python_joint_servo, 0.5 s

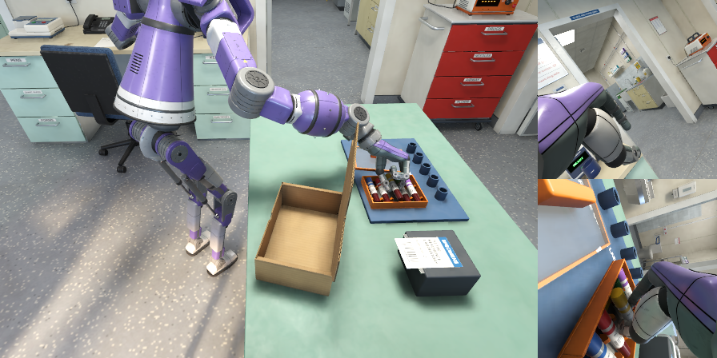R joints -37 52 46 83 13 -48 34, 121 -786 36, -41 -47 -78, 68 -73 9, 3, tips 14 33 123, 16 59 123, 7 43 69, -10 41 62. L joints 13 54 14 134 21 -60 41, 487 349 243, 57 8 -82, -81 -12 -57, 16, tips 15 -25 124, 15 -68 125, 6 -43 75, -10 -40 66. Torso joints 481. Base. Camera -594 -955 626, 57 50 -65, 66 -75 0
right.servo_j([-0.647, 0.910, 0.797, 1.451, 0.222, -0.829, 0.593])
right.gripper.move(0.003)
right.move_thumb(0.014, 0.033, 0.123)
right.move_index(0.016, 0.059, 0.123)
right.move_middle(0.007, 0.043, 0.069)
right.move_ring(-0.010, 0.041, 0.062)
left.servo_j([0.220, 0.939, 0.241, 2.343, 0.363, -1.039, 0.716])
left.gripper.move(0.016)
left.move_thumb(0.015, -0.025, 0.124)
left.move_index(0.015, -0.068, 0.125)
left.move_middle(0.006, -0.043, 0.075)
left.move_ring(-0.010, -0.040, 0.066)
torso.move(0.481)
base.move(0.000, 0.000, 0.000)

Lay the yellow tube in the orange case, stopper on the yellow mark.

right.servo_j([-0.653, 0.912, 0.804, 1.451, 0.235, -0.830, 0.586])
right.gripper.move(0.030)
right.move_thumb(0.016, 0.014, 0.126)
right.move_index(0.014, 0.077, 0.126)
right.move_middle(0.006, 0.043, 0.074)
right.move_ring(-0.010, 0.040, 0.065)
left.servo_j([0.227, 0.940, 0.235, 2.345, 0.362, -1.045, 0.718])
left.move_index(0.015, -0.068, 0.126)
